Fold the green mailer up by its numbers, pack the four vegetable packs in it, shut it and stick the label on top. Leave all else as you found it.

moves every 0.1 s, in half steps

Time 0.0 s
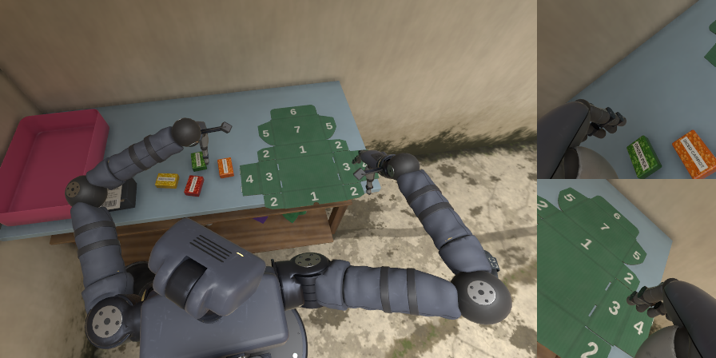C558 R568697380500600500481500598096t515488623i521606624m504606625r487607622l472604602e590642279 L439687404500600500519500402096t515512623i521394624m504394625r487393622l472396602e373662347

hold
R500496500 L500496500
R500484500e500484500 L500484500e500484500
R500470500e500468500 L500470500e500468500
R500456500e500458500 L500456498e500458500
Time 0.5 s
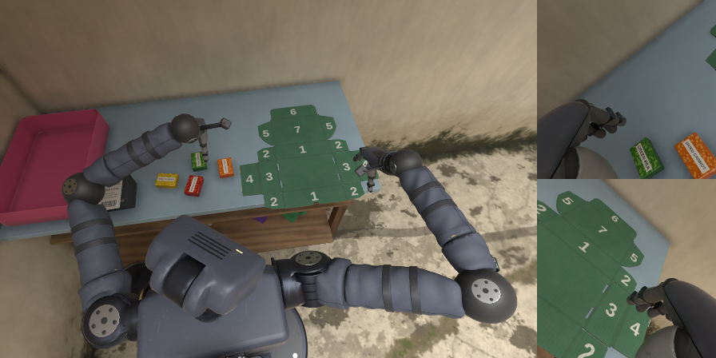C558 R568693380500600500481500598096t515488623i521606624m504606625r487607622l472604602e590639279 L439683404500600500519500402096t515512623i521394624m504394625r487393622l472396602e373658347

R498448498e500458500 L500448498e502454500
R498448500e500458500 L500448500e502454500
R500456500e500458500 L500456500e500458500
R500460500e500458500 L500460500e500460500
R500460500e500458500 L500462500e500460500
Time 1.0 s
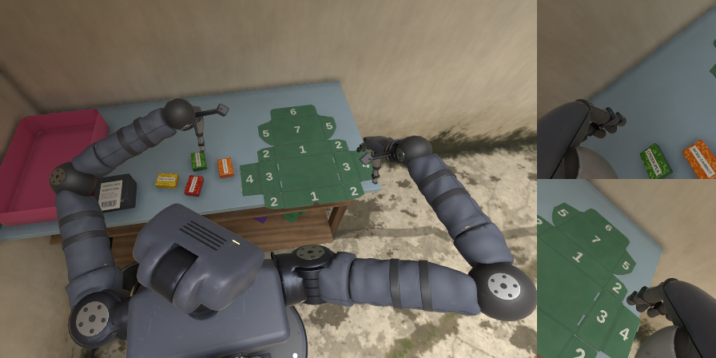C558 R568680380500600500481500598096t515488623i521606624m504606625r487607622l472604602e590628279 L439670404500600500519500402096t515512623i521394624m504394625r487393622l472396602e373647347

R500458498e500460500 L500460500e500458500
R500458498e500460500 L498458500e500458500
R500460500e500458500 L498458500e500458500
R500460500e500458500 L500458500e500460500
R500464500e500458500 L500464500e498462500
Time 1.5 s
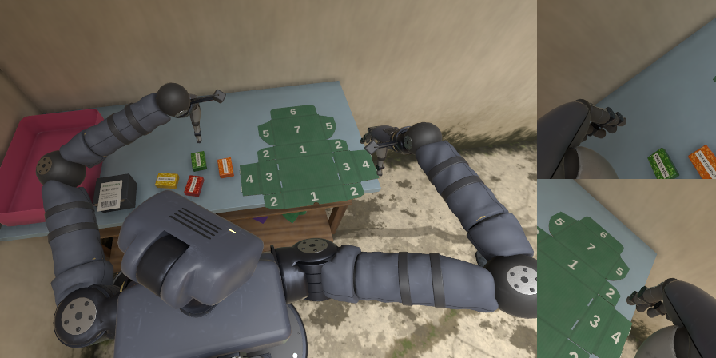C558 R568669380500600500481500598096t515488623i521606624m504606625r487607622l472604602e590617279 L439659404500600500519500402096t515512623i521394624m504394625r487393622l472396602e373635347

R500476500e500464502 L500478500e498470500
hold
hold
hold
hold
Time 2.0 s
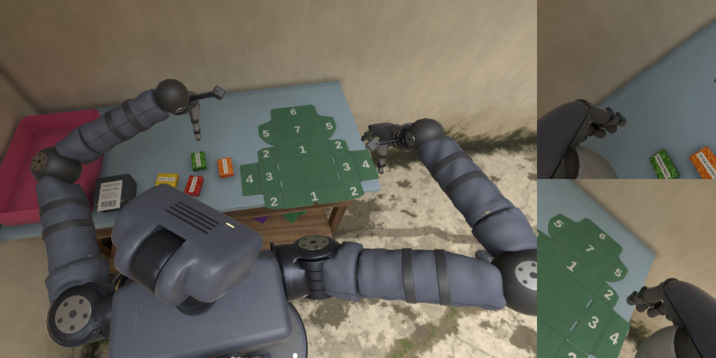C558 R568667380500600500481500598096t515488623i521606624m504606625r487607622l472604602e590612279 L439657404500600500519500402096t515512623i521394624m504394625r487393622l472396602e373632347

L500496498
B500500499
B500500495
L500500500 B500500489
B500500481
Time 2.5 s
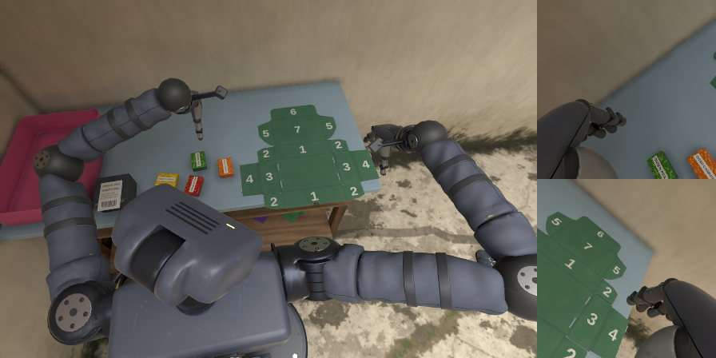C558 R570667378500600500483500599096t515488623i521606624m504606625r487607622l472604602e590612277 L442657405500600500517500401096t515512623i521394624m504394625r487393622l472396602e374631348

B500500473
R502500498 B500500466
L502500500 B500500459
L502500500 B500500453
B500500447
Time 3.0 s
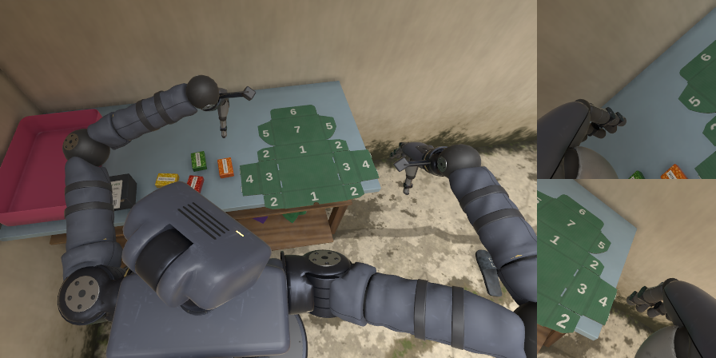C558 R585667361500600500497500600096t515488623i521606624m504606625r487607622l472604602e591612260 L462657407500600500502500400096t515512623i521394624m504394625r487393622l472396602e386632360

R500500498 B500500442
L502498498 B500500437
R502498498 B500500432
B500500428
R500500498 B500500424
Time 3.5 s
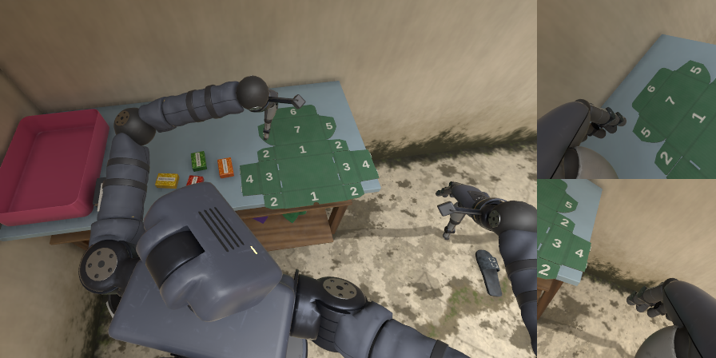C558 R603667332500600500520500598096t515488623i521606624m504606625r487607622l472604602e585612230 L494657404500600500480500402096t515512623i521394624m504394625r487393622l472396602e411631376

B500500421
L500500500 B500500419
B500500417
B500500415
B500500414
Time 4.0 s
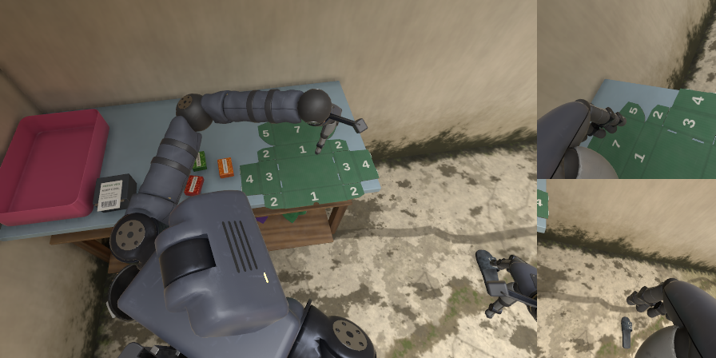C558 R616667288500600500548500588096t515488623i521606624m504606625r487607622l472604602e569612196 L534657389500600500452500412096t515512623i521394624m504394625r487393622l472396602e446631387

B500500415
B500500416
B500500417
B500500419
B500500421
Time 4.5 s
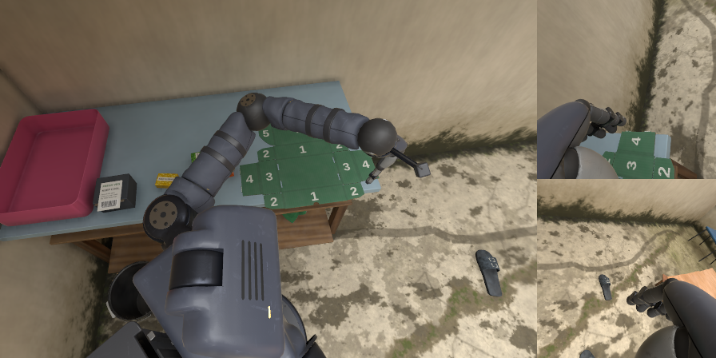C558 R615667235500600500575500566096t515488623i521606624m504606625r487607622l472604602e542612167 L571657359500600500425500434096t515512623i521394624m504394625r487393622l472396602e484632387

B500500425
B500500429
B500500433
B500500438
B500500444
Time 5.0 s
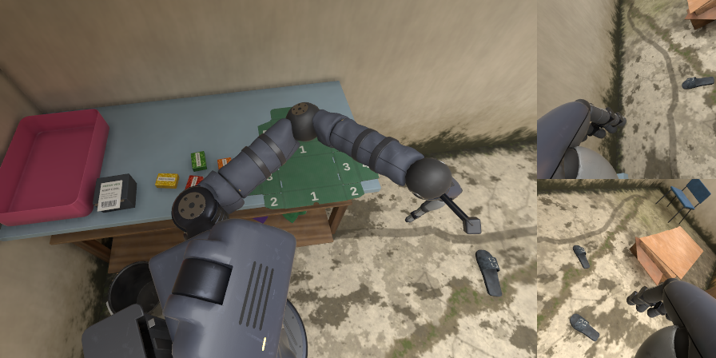C558 R602667199500600500589500545096t515488623i521606624m504606625r487607622l472604602e513612151 L591657329500600500411500455096t515512623i521394624m504394625r487393622l472396602e515631378

B500500450
R500498502 L498500502 B500500455
B500500461
R500500502 B500500469
R500500502 B500500476
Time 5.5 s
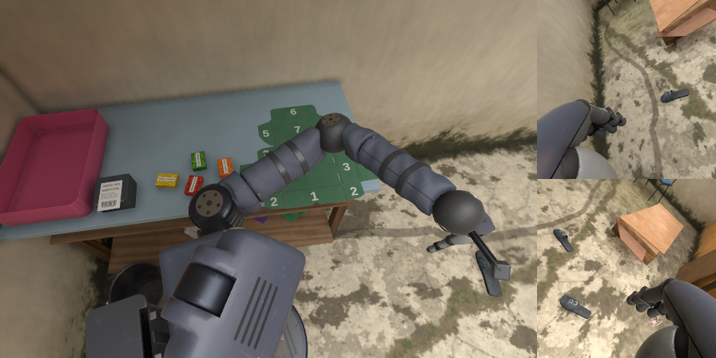C558 R591667179500600500595500532096t515488623i521606624m504606625r487607622l472604602e494612145 L598657310500600500405500468096t515512623i521394624m504394625r487393622l472396602e532632369

L500500504 B500500483
R502498504 B500500490
hold
R500500502
hold
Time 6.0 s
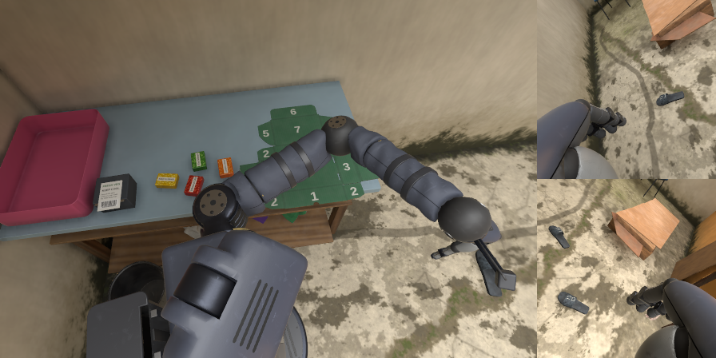C558 R589667177500600500596500529096t515488623i521606624m504606625r487607622l472604602e490612144 L599657307500600500404500471096t515512623i521394624m504394625r487393622l472396602e536632367

hold
L498498500
hold
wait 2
B502500500
B509500500
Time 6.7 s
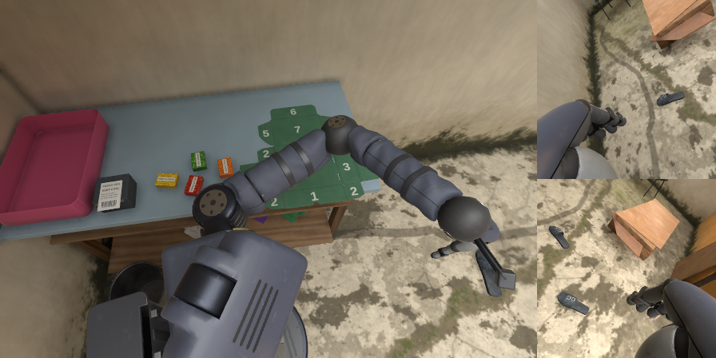C558 R589667177500600500596500529096t515488623i521606624m504606625r487607622l472604602e491612144 L599657307500600500404500471096t515512623i521394624m504394625r487393622l472396602e536632367

B521500500
B533500500
B544500500
B553500500
B560500500
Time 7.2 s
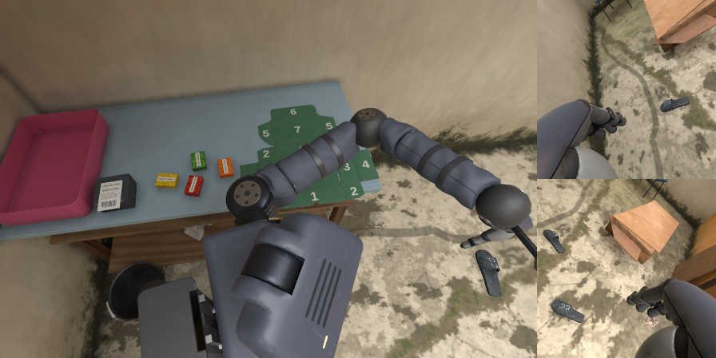C558 R607667182500600500596500529096t515488623i521606624m504606625r487607622l472604602e509612149 L617657313500600500404500471096t515512623i521394624m504394625r487393622l472396602e554631373

B564500500
B565500500
B564500500
B560500501
B554500501
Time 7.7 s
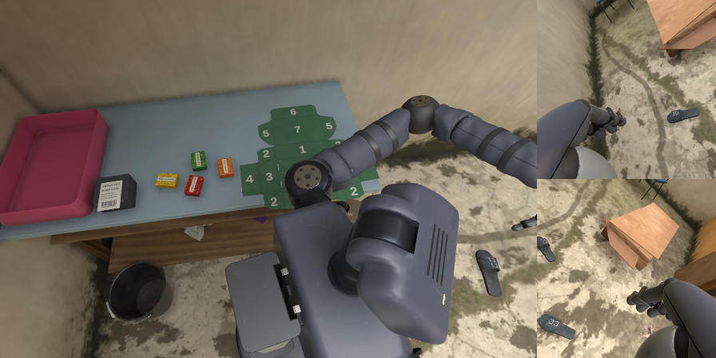C558 R640667193500600500596500529096t515488623i521606624m504606625r487607622l472604602e541612159 L650657323500600500404500471096t515512623i521394624m504394625r487393622l472396602e586632383

B546500500
B536500500
B524500500
B512500500
B503500502
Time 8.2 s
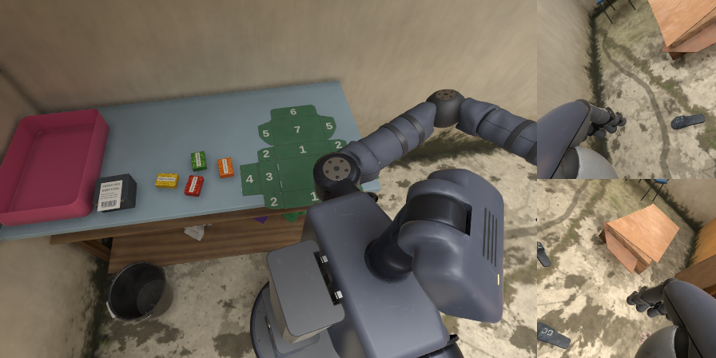C558 R657667198500600500596500529096t515488623i521606624m504606625r487607622l472604602e558612164 L667657328500600500404500471096t515512623i521394624m504394625r487393622l472396602e602632388

B499500508
B499500517
B500500526
B501500533
R502500504 L500502504 B500500540
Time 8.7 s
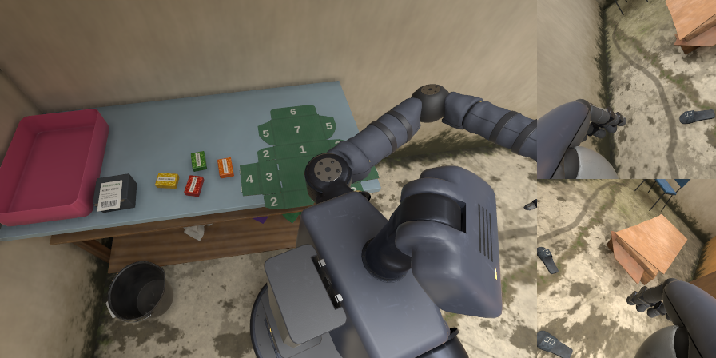C558 R663667208500600500593500537096t515488623i521606624m504606625r487607622l472604602e566612166 L663657339500600500407500463096t515512623i521394624m504394625r487393622l472396602e595631392

B500500547
R498498502 L496498502 B500500553
B500500559
B500500564
B500500570
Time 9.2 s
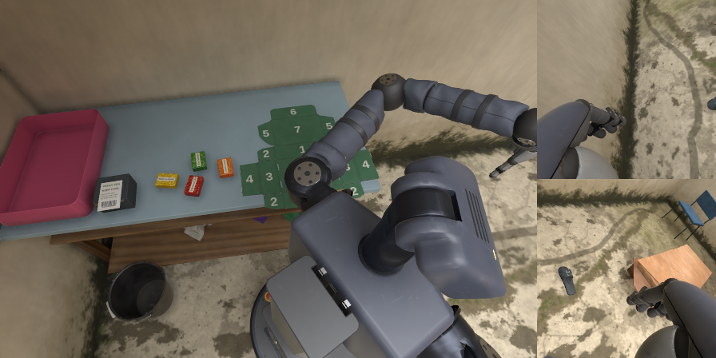C558 R677667239500600500583500556096t515488623i521606624m504606625r487607622l472604602e590612176 L648657366500600500417500444096t515512623i521394624m504394625r487393622l472396602e572632403

B500500574
B500500577
R498500502 B500500580
R500500502 L498500502 B500500582
B500500584
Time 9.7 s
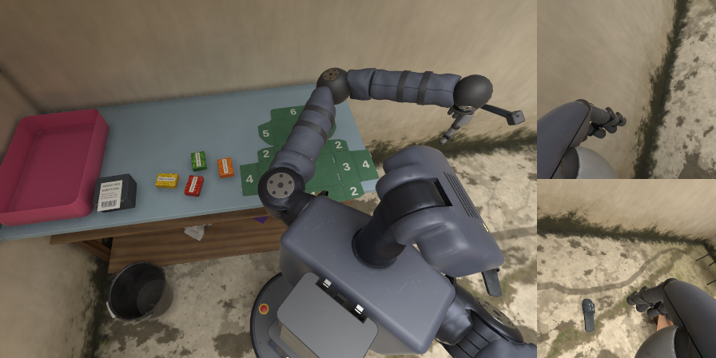C558 R685667279500600500565500576096t515488623i521606624m504606625r487607622l472604602e620612197 L623657394500600500435500424096t515512623i521394624m504394625r487393622l472396602e537632410

B500500584
B500500584
B500500583
B500500582
B500500579
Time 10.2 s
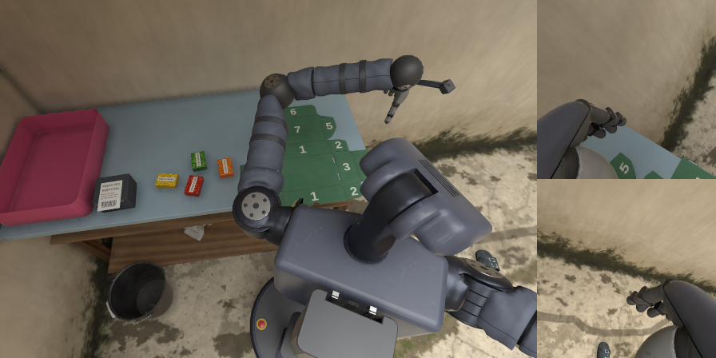C558 R679667330500600500535500594096t515488623i521606624m504606625r487607622l472604602e644612229 L582657418500600500465500407096t515512623i521394624m504394625r487393622l472396602e499632405

B500500576
B500500572
B500500567
B500500562
R500500498 L502500498 B500500556
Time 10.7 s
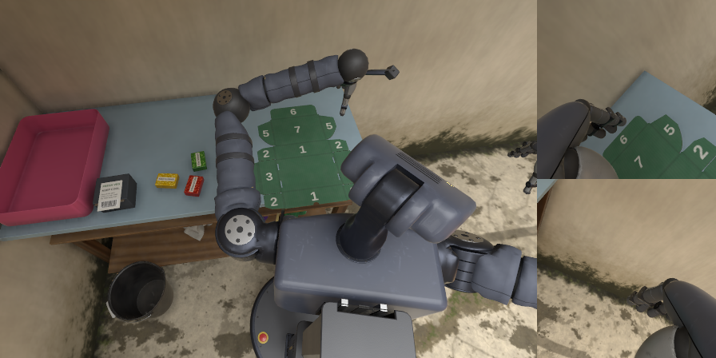C558 R663667366500600500511500599096t515488623i521606624m504606625r487607622l472604602e655612260 L547657426500600500489500401096t515512623i521394624m504394625r487393622l472396602e469632392

B500500550
B500500543
R502500498 B500500536
L502498500 B500500528
B500500521
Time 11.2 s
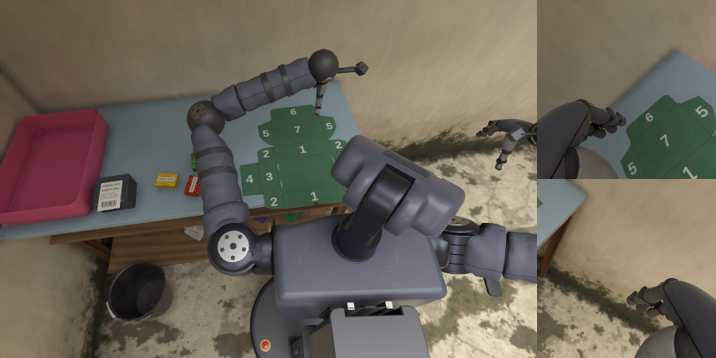C558 R651667383500600500497500600096t515488623i521606624m504606625r487607622l472604602e658612279 L528657427500600500503500400096t515512623i521394624m504394625r487393622l472396602e454632382

R502498498 B500500513
L502500500
R502500498
hold
hold
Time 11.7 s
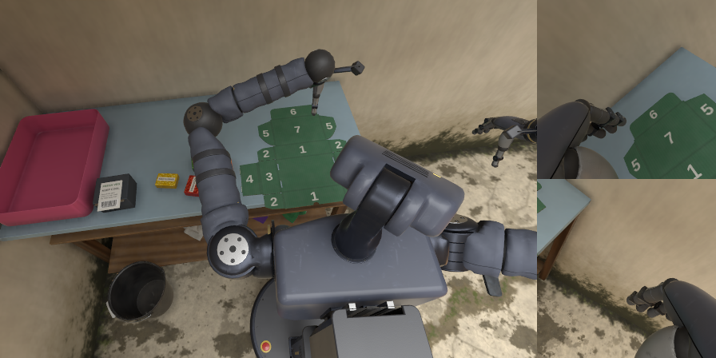C558 R650667385500600500495500600096t515488623i521606624m504606625r487607622l472604602e658612281 L526657427500600500505500400096t515512623i521394624m504394625r487393622l472396602e452632380

hold
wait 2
Li501500500r500508501l500501501
Li502500500m501500500r500538496l502520507
Li502500500m502500500r502563471l505552499
Lr502554450l507563471
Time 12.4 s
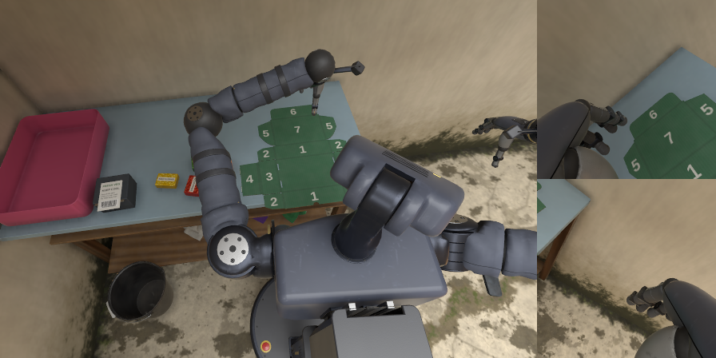C558 R650667385500600500495500600096t515488623i521606624m504606625r487607622l472604602e658612281 L526657427500600500505500400096t515512623i522395624m504394625r487418621l473407607e452632380

Lr503528451l505543452
Li501500500l502514460
Ll500500484
Lr500499497l501500498
Rt505503501i500503499 Lr500500498l501500498
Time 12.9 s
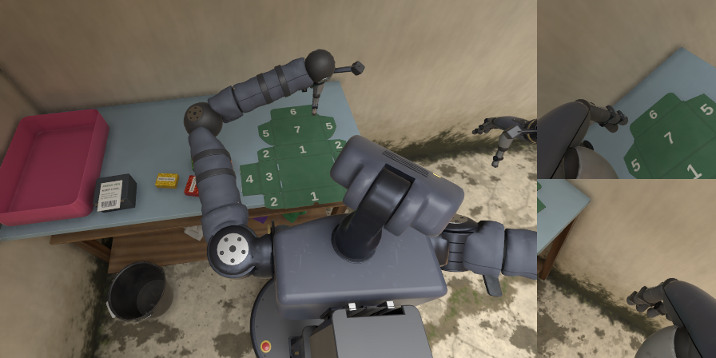C558 R650667385500600500495500600096t515488623i521606624m504606625r487607622l472604602e658612281 L526657427500600500505500400096t515512623i524395624m506394625r490460567l479462563e452632380

Rt534524502i501513494m500508499r500503499 Lr500500499l501500498
Rt557554489i503522488m500522494r499512496l498504497
Rt553580469i505532477m500535486r497525488l494507495 Ll500500499
Rt516589453i505526479m500532484r496528484l491513489
Rt486567460i503514487m501522486r497520486l490516486
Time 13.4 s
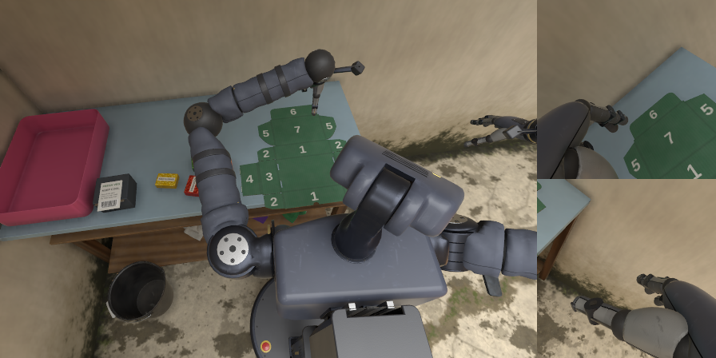C558 R650667385500600500495500600058t579566598i526637605m504640613r485630611l467609599e658612281 L526657427500600500505500400096t515512623i524395624m506394625r490460566l479462560e452632380

Rt478537477i501505495m501513489r498511491l493511489 Ll500499499
Rt490511492i499498502m500505495r499504496
Rt497495504i493479516m499481513r500493506l499501499
Rt494480512i490446527m499432520r502456519l502480511
Rt483466513i493423520m501401489r505413501l510440508
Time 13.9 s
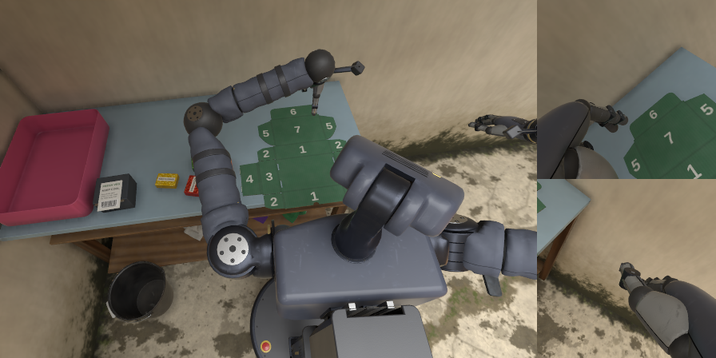C558 R650667385500600500495500600012t557594582i520617619m504626621r484627613l461615594e658612281 L526657427500600500505500400096t515512623i524395624m506394625r490460566l479461559e452632380

Rt471457503i497433506m502419459r506413463l516424480
Rt470462497i500459497m503459452r505445449l512445460
Rt480477494i501484497l509479461
Rt490488496i501495499
Rt496497496i500497499m500499497r500500494l501500494
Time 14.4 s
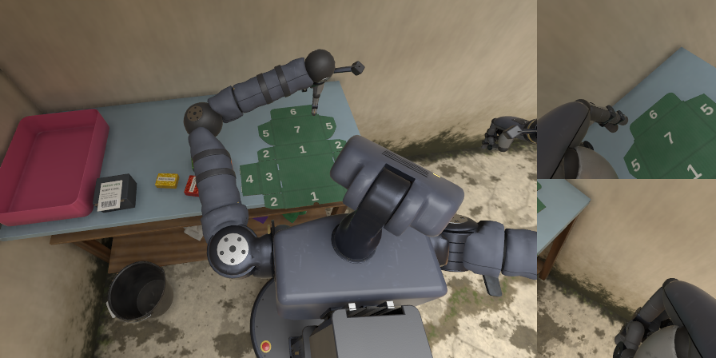C558 R650667385500600500495500600000t524546584i517551626m506544576r490539571l477539562e658612281 L526657427500600500505500400096t515512623i524395624m506394625r490460566l479461559e452632380

R485514513500498500500t498499498i500497499r500501495 L486520497498500500500
R460542536502494500500t498499498 L459554488496498500500
R438562555502490500500 L437582485494496498500
R431568561502490500500 L429590485494496498500
R431568559502490500500 L431590483494498500500
